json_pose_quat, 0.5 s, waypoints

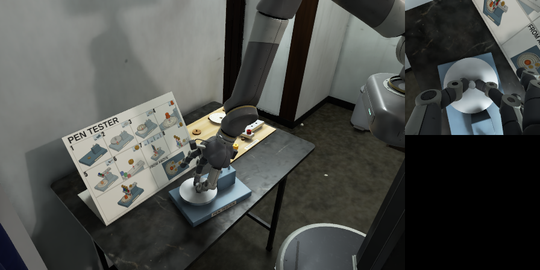R 602 210 85, 38 25 -89, 57 -82 1, 9, tips 0 -18 175, 30 94 176, 0 14 178, -30 94 176. Base. Camera 368 853 745, 27 -78 -57, -95 -32 -1
{"arm": {"position": [0.602, 0.210, 0.085], "rotation": [0.065, -0.928, -0.291, -0.225], "gripper": 0.009, "thumb": [0.000, -0.018, 0.175], "index": [0.030, 0.094, 0.176], "middle": [0.000, 0.014, 0.178], "ring": [-0.030, 0.094, 0.176]}, "base": [0.000, 0.000, 0.000]}

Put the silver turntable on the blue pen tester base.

{"arm": {"position": [0.602, 0.211, 0.068], "rotation": [0.062, -0.927, -0.291, -0.228], "gripper": 0.000, "thumb": [0.000, 0.003, 0.165], "middle": [0.000, -0.019, 0.159]}, "base": [0.000, 0.000, -0.001]}
